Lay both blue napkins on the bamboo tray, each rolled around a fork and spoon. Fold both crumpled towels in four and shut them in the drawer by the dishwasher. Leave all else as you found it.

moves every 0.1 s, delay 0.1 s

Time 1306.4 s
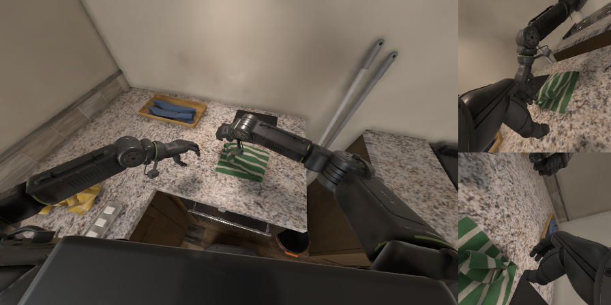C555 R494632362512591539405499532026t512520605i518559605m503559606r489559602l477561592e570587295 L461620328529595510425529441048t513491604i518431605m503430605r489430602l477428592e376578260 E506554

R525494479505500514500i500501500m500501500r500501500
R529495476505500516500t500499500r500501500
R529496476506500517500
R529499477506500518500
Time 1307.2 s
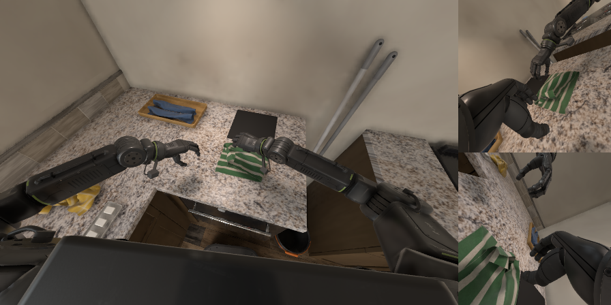C555 R509631349480584550412462529029t512519605i518560605m503560606r489561602l477562592e595593275 L461620328529595510425529441048t513491604i518431605m503430605r489430602l477428592e376578260 E506554

R523518484505500515500
R518517488504500512500
R513514491503500509500
R508508494
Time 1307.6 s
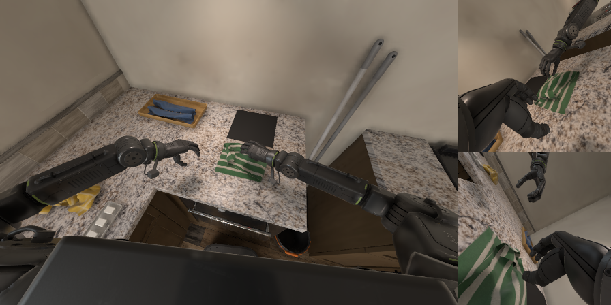C555 R516636344466577554420446527029t512519605i518560605m503560606r489561602l477562592e602592268 L461620328529595510425529441048t513491604i518431605m503430605r489430602l477428592e376578261 E506554

hold
hold
hold
hold
hold
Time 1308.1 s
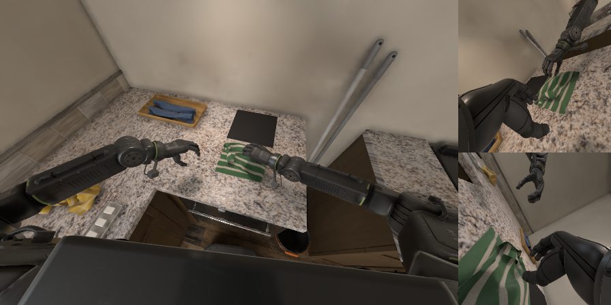C555 R517637343464576555421444526029t512519605i518560605m503560606r489561602l477562592e604590268 L461620328529595510425529441048t513491604i518431605m503430605r489430602l477428592e376578260 E506554

hold
R499499499
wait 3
R496500500t500498500i500502500m500502500r500501500l500502500
R492500502500500501500
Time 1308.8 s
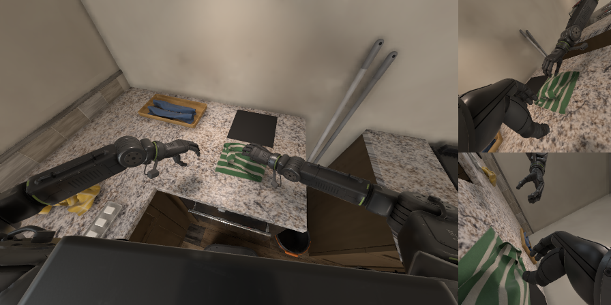C555 R517637343464576555421444526029t512519605i518560605m503560606r489561602l477562592e604590268 L461620328529595510425529441048t513491604i518431605m503430605r489430602l477428592e376578260 E506554

R486500505t500493500i500507500m500507500r500507500l500506500
R481500507501501502500t501499500i500501500m500501500r500502500l500501500
R480501508t501494500i500505500m500505500r500506500l500505500
R480502507t500499500i500501500m500501500r500501500l500501500
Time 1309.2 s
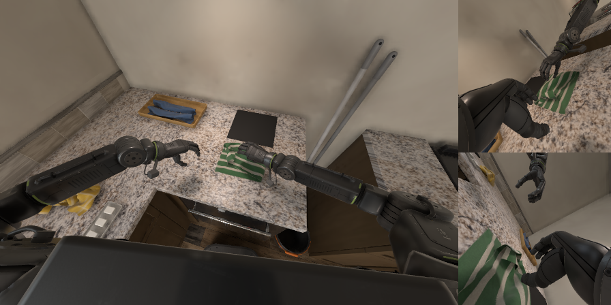C555 R512638345463575555422443526037t512514605i518564606m503564606r489565602l476566592e600592270 L461620328529595510425529441048t513491604i518431605m503430605r489430602l477428592e376578260 E506554

R482502506501500501500t500493500i500507500m500507500r500506500l501507500
R484503505t500499500i500501500m500501500r500501500l501501500
R485504505t500494500i500506500m500505500r500506500l500505500
R486507505m500504500l500502500
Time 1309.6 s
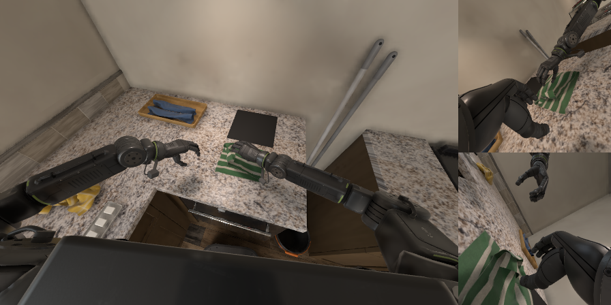C555 R506639348462574555423442526046t513510605i518569606m503569606r489569602l477571592e595597271 L461620328529595510425529441048t513491604i518431605m503430605r489430602l477428592e376578260 E506554

R489513504
R491518503l500501500
R494519501
R496515500
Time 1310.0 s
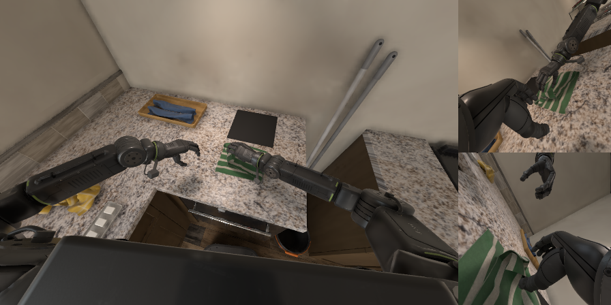C555 R502643349462574556423442526054t513506605i518573606m503573606r489573602l477574592e590599274 L461620328529595510425529441048t513491604i518431605m503430605r489430602l477428592e376578260 E506554

R499509499
R500504499
hold
hold
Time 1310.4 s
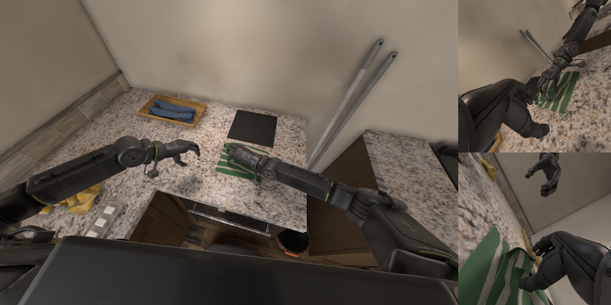C555 R501647350462574556423442526054t513506605i518573606m503573606r489573602l477575592e588599275 L461620328529595510425529441048t513491604i518431605m503430605r489430602l477428592e376578260 E506554

hold
R498500500
R495501500
R490501501t500503500i499498500m500498500
R486501501t500500499r500498500l500499500
R484501501t500503500i500497500m500497500r500497500l500497500
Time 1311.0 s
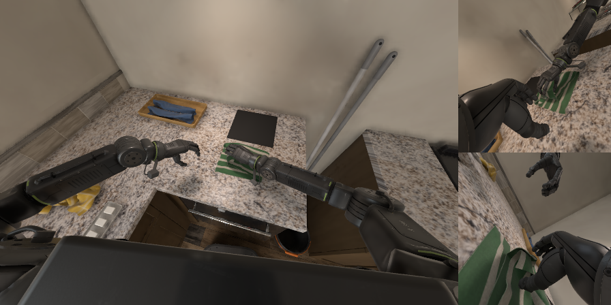C555 R500647350463574556423442526054t513506605i518572606m503573606r489573602l477575592e587600275 L461620328529595510425529441048t513491604i518431605m503430605r489430602l477428592e376578260 E506554

R486501501t500509499i500495499m500496499
R490500500500500500500t500502500i500499500m500499500l500499500
Rt500509499i500495499m500496499r500495500l500495500
Rt500497500i500501500m500501500r500499500l501500500
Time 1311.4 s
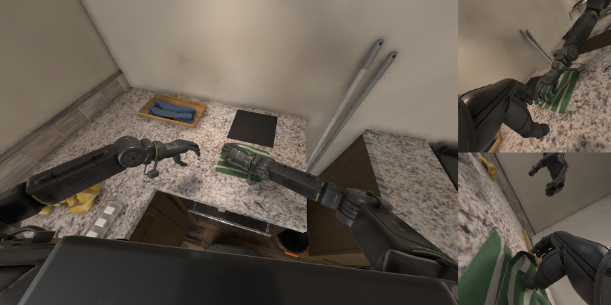C555 R495648351463574556423442526043t513513604i518568605m503569605r489570602l477572592e583603276 L461620328529595510425529441048t513491604i518431605m503430605r489430602l477428592e376578260 E506554

Rt500499500i500499500m500498500r500498500l500499500
R501499498l500500499
Rt500502500i500497500m500497500r500497500
Rt500505500m500499500r500494500l500494500
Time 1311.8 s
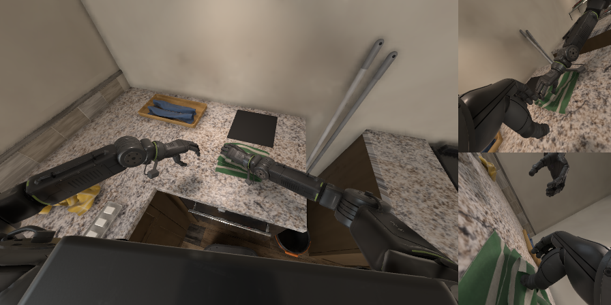C555 R495648351463574555423442526043t513512604i518567605m503567605r489568602l477569592e582603276 L461620328529595510425529441048t513491604i518431605m503430605r489430602l477428592e376578260 E506554

R501500498t501515498i500493499m500497499
R502500498t500503500i500497500m500496500r500497500l500497500
R503500497t500508499i500495500m500496500r500496500l500496500
Rt499496501i500500501m500499501r500499500l500499500
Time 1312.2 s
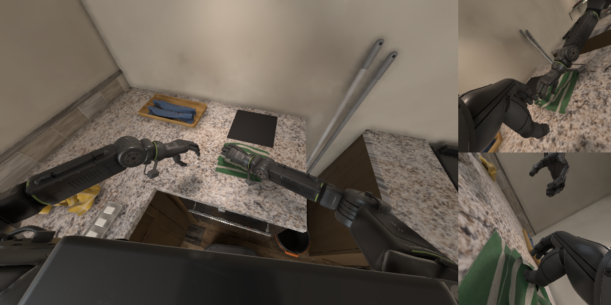C555 R495648350463574555423442526030t513521604i517562605m503563605r489562603l477564592e583603276 L461620328529595510425529441048t513491604i518431605m503430605r489430602l477428592e376578260 E506554

R502499498t500502500i500499500m500499500r500497500l500497500
Rt500496501i500501500r500501500l500501500
hold
R501499499
Rt500498500
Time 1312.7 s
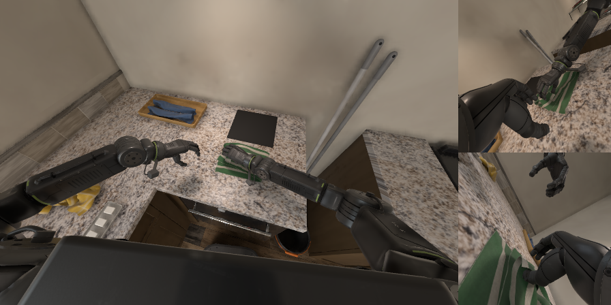C555 R495648350463574555423442526030t513519605i517561605m503562605r489561603l477563592e583603275 L461620328529595510425529441048t513491604i518431605m503430605r489430602l477428592e376578260 E506554

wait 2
R498499499t500499500i500501500r500501500l500501500
R494499500t500498500i500502500m500501500r500502500l500502500
R488498502
R484498503
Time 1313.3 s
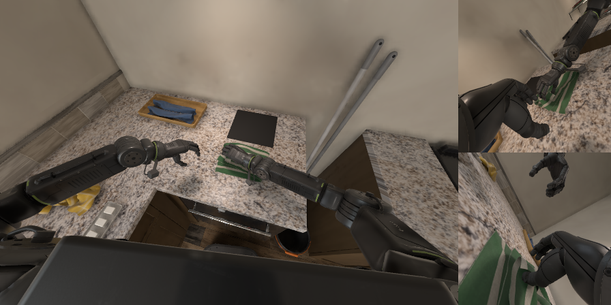C555 R495648350463574555423442526033t512517605i518562605m503562605r489562603l477564592e583603275 L461620328529595510425529441048t513491604i518431605m503430605r489430602l477428592e376578260 E506554

R482499503
R481500503
R481501503
R481501502
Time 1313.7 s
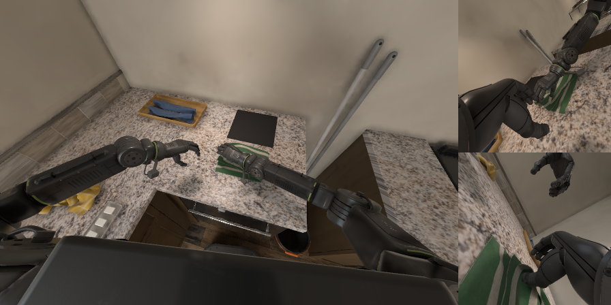C555 R489648352462574555423442526035t512515605i518563605m503563605r489563603l477565592e578605276 L461620328529595510425529441048t513491604i518431605m503430605r489430602l477428592e376578260 E506554

R483500502
R485500502
R488499501
R491500501
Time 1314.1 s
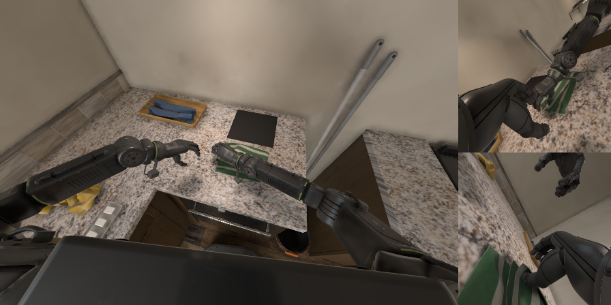C555 R483648353462574555423442526036t512515605i518563605m503563605r489563603l477565592e572607277 L461620328529595510425529441048t513491604i518431605m503430605r489430602l477428592e376578260 E506554

hold
hold
hold
hold
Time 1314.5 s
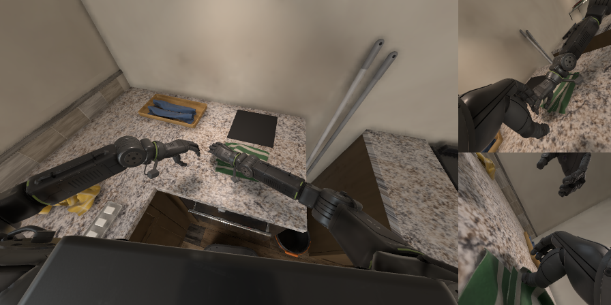C555 R481648354463574555423442526036t512515605i518563605m503563605r489563603l477565592e569607278 L461620328529595510425529441048t513491604i518431605m503430605r489430602l477428592e376578260 E506554

hold
R498490499
R497482500
R500471498
R508466495
R522464491
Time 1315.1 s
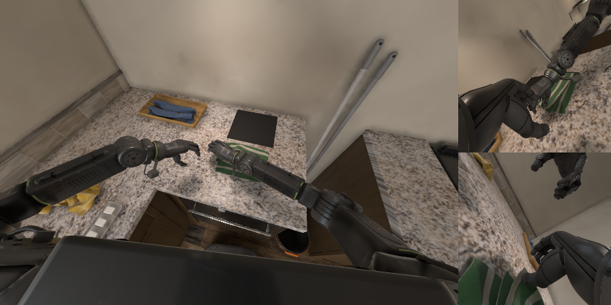C555 R480644354463574555423442526036t512515605i518563605m503563605r489563603l477565592e569608277 L461620328529595510425529441048t513491604i518431605m503430605r489430602l477428592e376578260 E506554

R535466488
R542472485
R544477484m500501500
R543482483
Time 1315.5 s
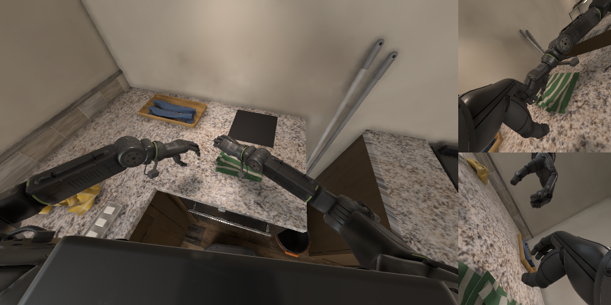C555 R489633351463574556423442526036t512515605i518563605m503563605r489564603l477565592e579608272 L461620328529595510425529441048t513491604i518431605m503430605r489430602l477428592e376578260 E506554

R543484482t500499500i500501500r500501500l500501500
R544486481
R545488481m500501500r500502500l500501500
R543492482l500501500
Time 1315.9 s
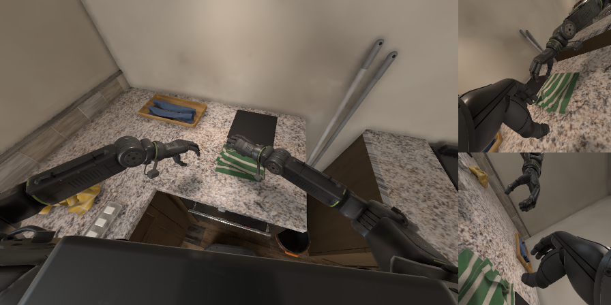C555 R503627345463574556423442526037t512515605i518564605m503564605r489564603l477566592e593602267 L461620328529595510425529441048t513491604i518431605m503430605r489430602l477428592e376578260 E506554

R539494483t500499500i500501500
R532497486
R524498489
R515499493
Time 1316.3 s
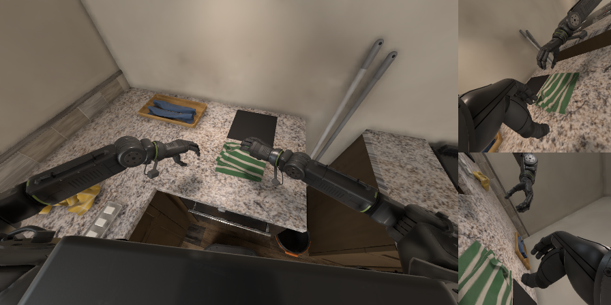C555 R516625340463574556423442526038t512514605i518565605m503565605r489565603l477567592e605593262 L461620328529595510425529441048t513491604i518431605m503430605r489430602l477428592e376578261 E506554

hold
hold
hold
hold
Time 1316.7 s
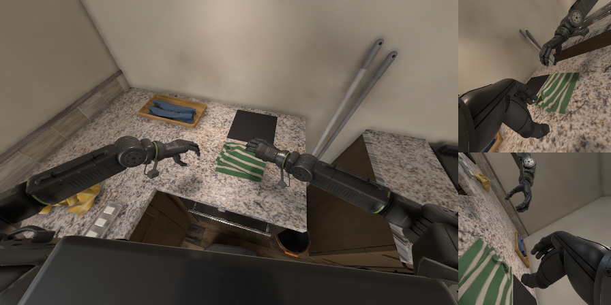C555 R520625338462574556423442526039t512514605i518565605m503565605r489565603l477567592e609589261 L461620328529595510425529441048t513491604i518431605m503430605r489430602l477428592e376578261 E506554

R493501503499500499500
R484503509498499499500l500501500
R474507516498499498500
R467510521497499497500
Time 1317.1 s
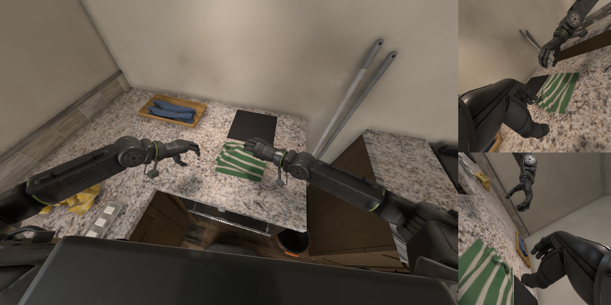C555 R517625340463575554422443526039t512514605i518565605m503565605r489565603l477567592e607590262 L461620328529595510425529441048t513491604i518431605m503430605r489430602l477428592e376578261 E506554

R465515522497499497500
R465518521497499497500m500501500
R469522518
R472523515499499498500
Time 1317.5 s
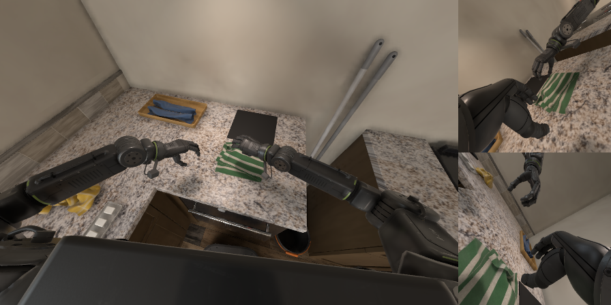C555 R506631348465578551420446527039t512514605i518565605m503565605r489565603l477567592e597595271 L461620328529595510425529441048t513491604i518431605m503430605r489430602l477428592e376578260 E506554

R476526512
R480527510
R484529507
R488528504
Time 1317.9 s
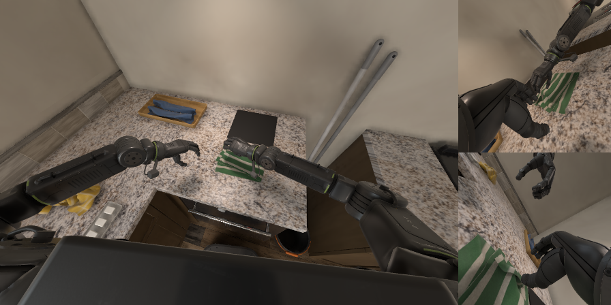C555 R497640352465579550419448527039t512514605i518565605m503566605r489565603l477567592e588597278 L461620328529595510425529441048t513491604i518431605m503430605r489430602l477428592e376578260 E506554

R492525502
R496519501
R498511500
hold
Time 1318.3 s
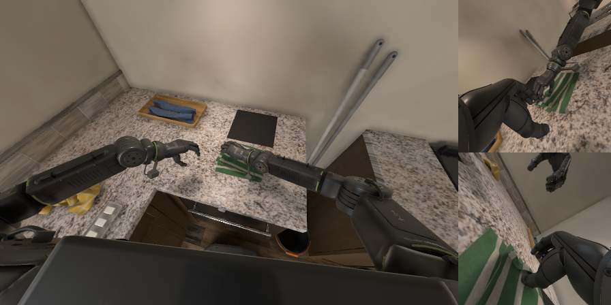C555 R494648353465579550419447526039t512514605i518565605m503566605r489565603l477567592e582597282 L461620328529595510425529441048t513491604i518431605m503430605r489430602l477428592e376578260 E506554

hold
hold
R498500499
R495500499499500499500
R491500500
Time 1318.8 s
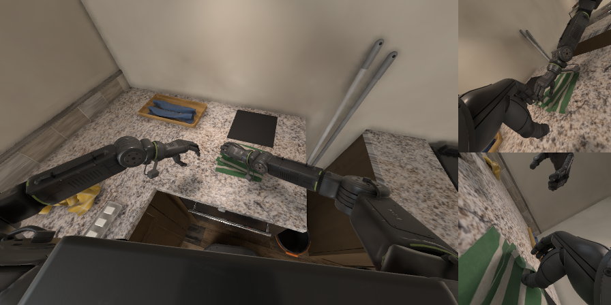C555 R494649354465579550419448527039t512514605i518565605m503566605r489565603l477567592e581597283 L461620328529595510425529441048t513491604i518431605m503430605r489430602l477428592e376578260 E506554

R488500500498500497500
R486501501497500496500
R485501500496499495500m500499500l500499500e482511498
R485501500495499493500e480509500
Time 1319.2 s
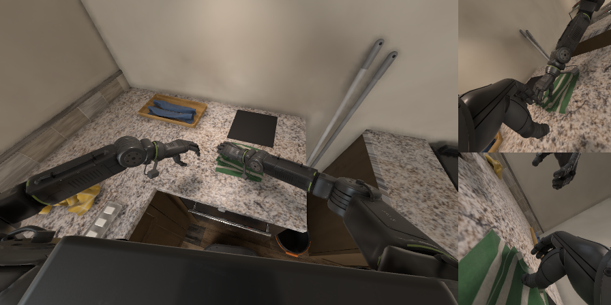C555 R490650354468582548417451528039t512514605i518565605m503566605r489565603l477567592e578599282 L461620328529595510425529441048t513491604i518431605m503430605r489430602l477428592e376578260 E506554

R484501500494498492500t500501500m501500500r500498500l500498500e480506503
R485502500492498490500t501506499i500498500m500499500r500495500l500495500
R485502500491498489500t500502500m500498500r500498500l500499500
R485502500491498488500t501505499i500497500r500496500l500496500
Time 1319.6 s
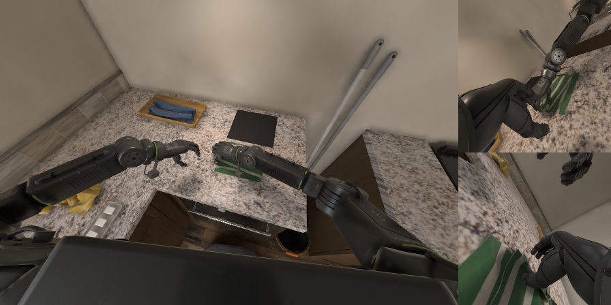C555 R485651354475588541412462529036t512516604i518564605m503565605r489563603l476564592e571602283 L461620328529595510425529441048t513491604i518431605m503430605r489430602l477428592e376578260 E506554

R486502500491499487500t501511498i500494499m500496499r500497500l500497500
R488503499491499487500t500502500i500499500m500499500r500498500l500498500
R490503499491499488500t501506499i500496500m500498500r500497500l500497500
R492502499492499490500t500494502i500501501m500500501r500502500l500502500
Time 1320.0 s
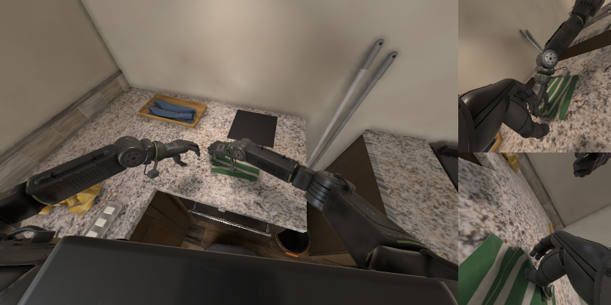C555 R481652354488594531407478531026t513522603i518560605m503562605r489560603l476561592e564599288 L461620328529595510425529441048t513491604i518431605m503430605r489430602l477428592e376578260 E506554

R495501498494499492500t500494501
Rt500492501i500502500
R500501498t501493501
Rt502494501
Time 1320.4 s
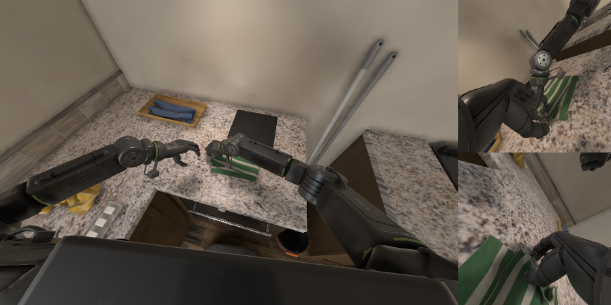C555 R479653354496597524406488531030t511519604i518561605m503562606r489562603l476563592e559597291 L461620328529595510425529441048t513491604i518431605m503430605r489430602l477428592e376578260 E506554

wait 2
Rt503495500
R501500499t502502500i500499500m500499500r500496500l501496500
R501500499500501501500t502508499i500497500m500497499r500494500l501494500
R502498499501501502500t501504500m500496499r500497500l500497500
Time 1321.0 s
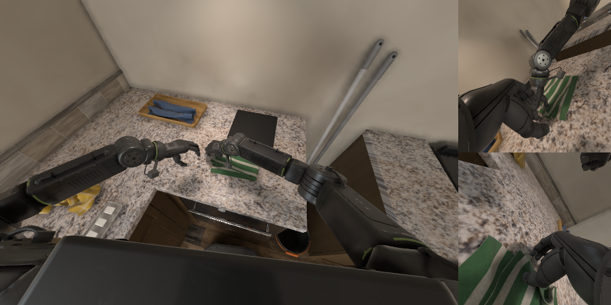C555 R479653354496597524406489531032t512517604i518561605m503562606r489561603l477563592e559596291 L461620328529595510425529441048t513491604i518431605m503430605r489430602l477428592e376578260 E506554

R502497499501501503500t502510498i500495499m500496499r500496500l500497500
R502496499t500500501i500499500m500499500r500499500l500499500
R502497498501500502500t501504500i500498500r500497500l500497500
Rt501511497i500494499m500497499r500497500l500497500
